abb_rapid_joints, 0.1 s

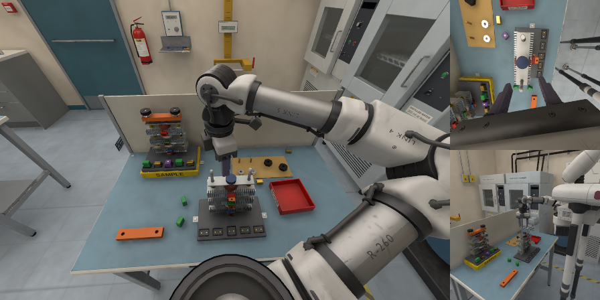R joints 62 110 -66 129 -60 96 138, 563 46 292, 1 -3 -100, -91 -41 1, 54. Torso joints 669. Base. Camera 252 8 646, 72 7 -69, 9 -100 0
MoveAbsJ [62.0,110.0,-65.9,128.6,-60.1,96.3,137.7], vmax, fine, tool0;
g_MoveTo 54.4;
Set_torso [669.3];
Set_base [0.0,0.0,0.0];

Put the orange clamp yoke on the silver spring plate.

MoveAbsJ [55.5,108.9,-66.0,130.3,-61.1,97.1,126.6], vmax, fine, tool0;
Set_base [0.0,-0.1,0.0];
